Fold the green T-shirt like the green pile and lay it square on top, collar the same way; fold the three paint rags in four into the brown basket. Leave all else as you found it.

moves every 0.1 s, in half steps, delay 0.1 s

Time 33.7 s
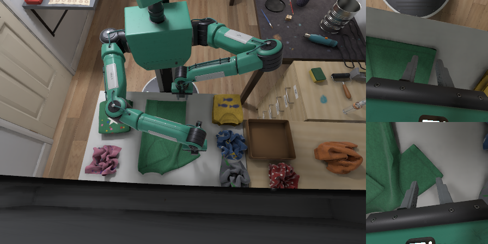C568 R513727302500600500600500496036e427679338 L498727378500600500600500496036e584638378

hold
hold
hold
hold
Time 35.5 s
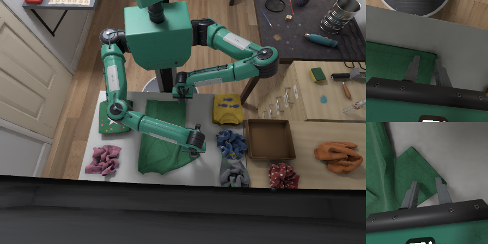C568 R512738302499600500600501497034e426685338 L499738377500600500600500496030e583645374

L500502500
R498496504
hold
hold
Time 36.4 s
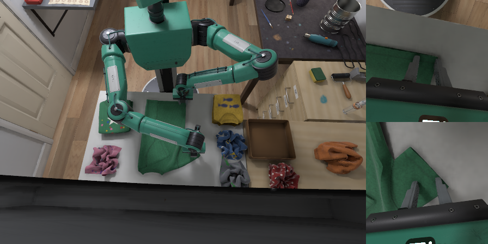C568 R512741302500600500600500497034e426686338 L499740377500600500600500496030e583647373

R499506502 L499504502
L499504502
L497504501
R497504501500500500500 L499504502
L499504502
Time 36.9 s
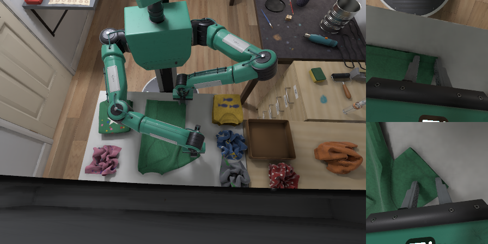C568 R512741302500600500600500497034e426687338 L499741377500600500600500496030e582647373

hold
hold
R497504501500500500493 L497504501500500500493
R495504502 L497504503
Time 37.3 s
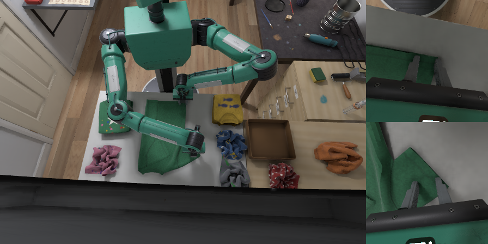C568 R512741302500600500600500497032e426687338 L499741377500600500600500496030e583648373

R493504501500500500496 L495504502500500500497
R493506501 L495504502
R493504501499500502494 L495502502500500500494
R492504503 L493504501
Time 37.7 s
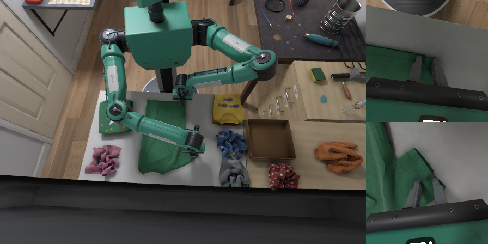C568 R512741302501600500600499497018e425687338 L498741377499600500600501496015e582648373

R492506503500500500496 L493504501501500498497
R493504501
R491504501502500501495 L495502502500500500496
R491506501 L493502501
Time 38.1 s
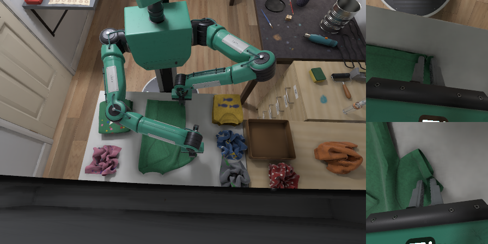C568 R511741302501600500600499497008e424687338 L497741377500600500600500496007e581648372

R493506501499500502497 L493504501500500500497
R490504503 L493504501
L495504502
R491506501 L495504502
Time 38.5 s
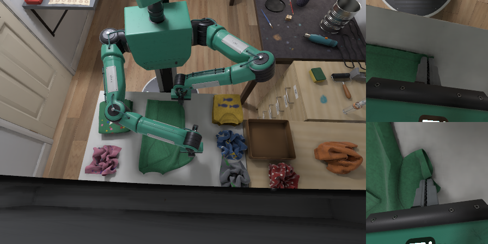C568 R509741303500600500600500497002e423687338 L496741377500600500600500496002e580648371

R493504501 L495504502
hold
L497502501
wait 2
R495496502 L497496501
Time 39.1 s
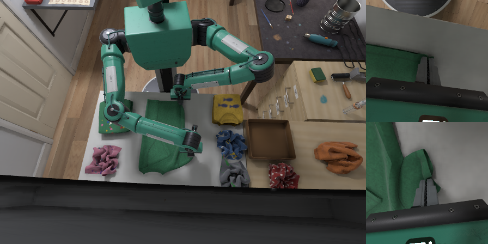C568 R509741302500600500600500497002e422687338 L496741377500600500600500496002e579648371

R490486503 L495490502
R486472503501502498500 L495486502499500497500
R484462502 L494482504500500496500
R478460502500500496500 L492482503500500494500
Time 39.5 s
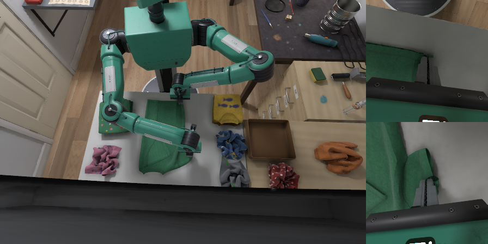C568 R506736302501600500600499496002e419685337 L495738377501600500600499496002e578646371

R475464503500500494500 L491486501500500494500
R473466502500500494500 L491490501500500494500
R472468504499500493500 L491490501499498493500
R471470503499500493500 L488490502499498493500
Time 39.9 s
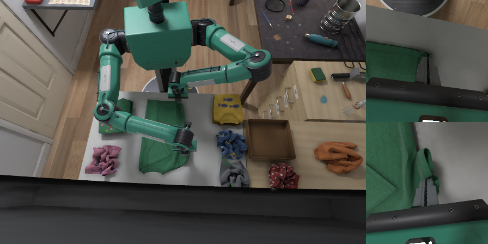C568 R502730303505600500600495496002e413683336 L493736377505600500600495496002e575644370

R468472504501500492500 L488492504499500491500
R468472504501500492500 L488492502499502491500
R466474503500500489500 L488492502499500491500
R467476502500500489500 L488492502499500491500
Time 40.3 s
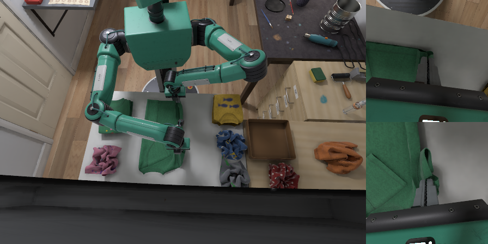C568 R495724303511599500599489496002e404681336 L491735377511599499599489496002e569641368

R466478503499500491500 L486492503500500489500
R466478503499500491500 L486492503500500489500
R466480503499500491500 L486494503499500491500
R471484503501500492500 L488496502500500494500
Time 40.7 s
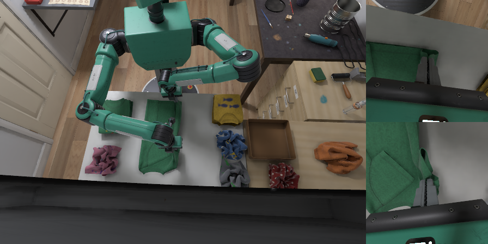C568 R488719303518598499598482496002e393681337 L488733378519598499598481497002e561639366

R481490503500500494500 L493498501500500494500
R492494503 L497498501
hold
hold
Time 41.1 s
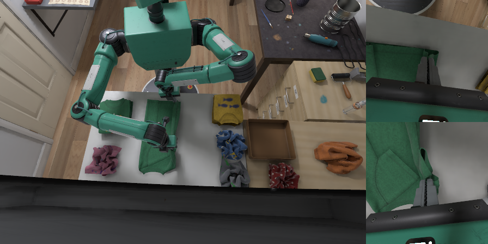C568 R484718303522598499597478496002e387682338 L487733378522598500597478497002e556638365

hold
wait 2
R502498501 L501500503
hold
hold
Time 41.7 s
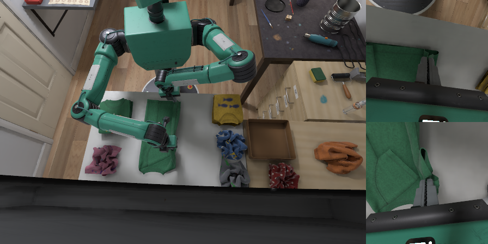C568 R485718303522598499598478496002e388682338 L487733378522598500597478497002e556638365

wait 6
R492502503499500497500 L497498503499500497500
R481504503500500496500 L492498503500500496500
R471506503500500494500 L488498504500500494500
R466510503499500491500 L486498503501500492500
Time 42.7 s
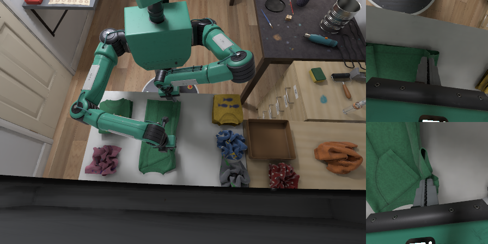C568 R483718303523597499597477496002e385683338 L486733378523597499597477497002e555638364

R464514505500500489500 L484498502502500490500
R464514503500500489500 L482498501502500490500
R464514503500500489500 L484500502500502489500
R466516503499500491500 L483500504500502489500
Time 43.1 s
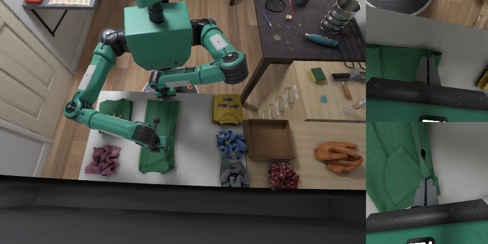C568 R475721304530595499595470496002e375687342 L483733378530595501595470496002e547638362

R466518503499500491500 L483498504502500490500
R468520504500500489500 L481498503502500490500e460498497
R471522503500500489500 L481502503502500490500
R471522503499500491500 L482506501499500491500
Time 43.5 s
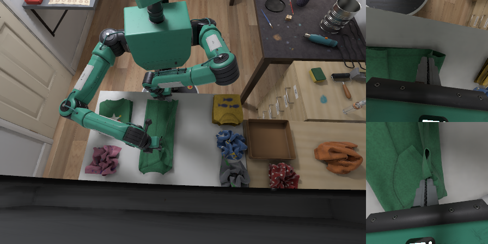C568 R468725304537593499593463496002e365692346 L479733378537593502593463495002e538637361

R471524503499500493500 L482510501499500491500
R472526504499500491500 L483512504501500492500
R474528505499500491500 L481514503501500492500
R477528504500500494500 L482514501501502492500
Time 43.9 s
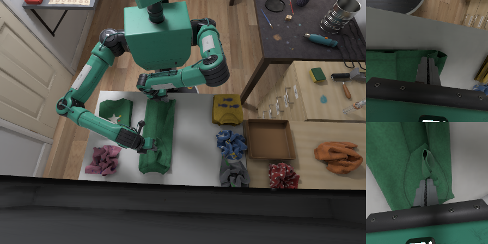C568 R461731304544590498590456496002e358696351 L475735378544590502590457495002e529639360

R484522502500500494500 L487512501
R490514503500500496500 L492508503500500496500
R495506502
hold
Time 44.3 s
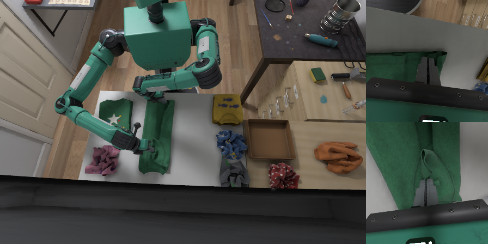C568 R457736304548588498588452496002e353700355 L471738378548588502588452494002e523642360

R501498503
hold
hold
hold
R508500501499500493500 L502500501501500498500
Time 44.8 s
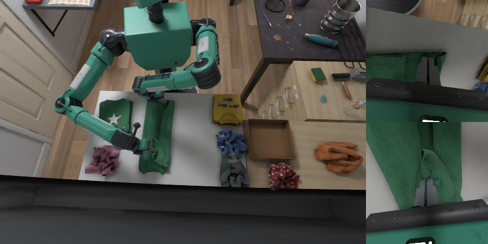C568 R457736304548588498588452496002e353700355 L471738378548588502588452494002e522642360

R515502500498500488500 L504502500500500496500
R517504501499500487500 L506502500500500494500
R517502501499500487500 L506502502500500494500
R510500502
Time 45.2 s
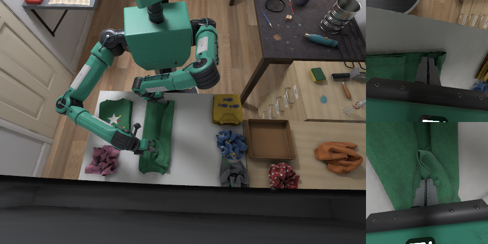C568 R459737304553584498584446497002e352702356 L472738378551586503586449494002e521642360

hold
hold
hold
hold
R504498502500500500510 L502498501500500500510
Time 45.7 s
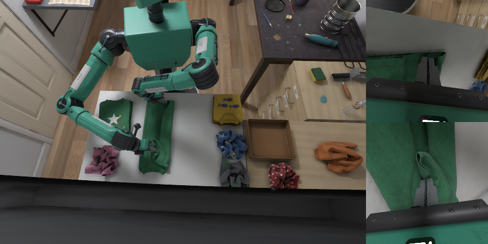C568 R460737304556583497583444497002e352703356 L472738378552585503585448494002e520642360

R504496502500498500520 L502496501500500500520
R502494501
R499494502500500500500 L501496503
hold
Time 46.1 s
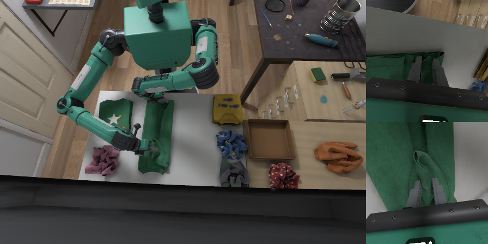C568 R461737304556583498582444497022e352703356 L472738378552585503585448494022e520642360

R501494503 L499494502
R492482503 L493482501
R481468503 L484468502
R471452503 L473452502
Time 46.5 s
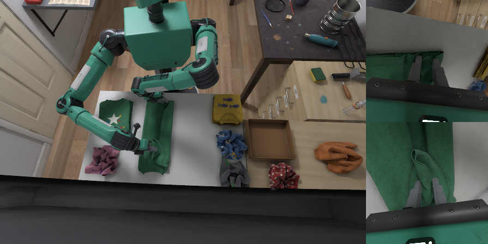C568 R460735304556582498582443497022e351703356 L472736378552585503585448494022e520641360

R466446503 L468444500
R477462504 L478462500
R493486501 L493486501
R502496501
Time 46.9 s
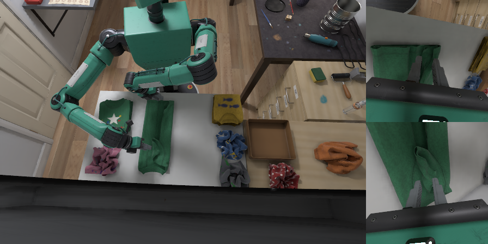C568 R453726305557582498582443497022e347699358 L466727378552585503585448494022e518637362

hold
hold
hold
R508498501500500504497 L506496502501506503504
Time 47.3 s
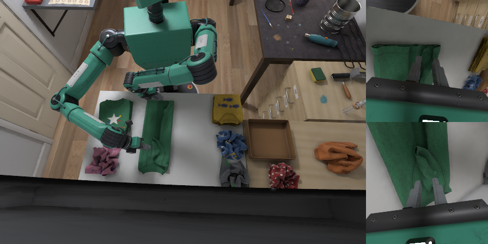C568 R453726304557582498582443497022e347698358 L466727378552585503585448494022e518637362

R515498500500500511492 L512492503503512508500
R522498498500500515500 L517490501506518511500e537492500
R525500497501500520495 L519488501507524514500e546494499
R525498497500500522500 L519488501509526515500
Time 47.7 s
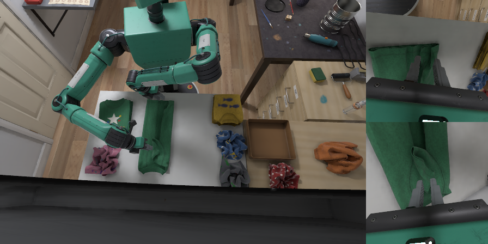C568 R457726304550587498587450497009e351697355 L468725378547588500587453484026e522636362

R525500497500500522500 L519490501509526515505
R525500497501502520500 L517490501509526515500
R524500499500500522491 L517492501509524515500
R522498500500500522500 L516494502509524515500
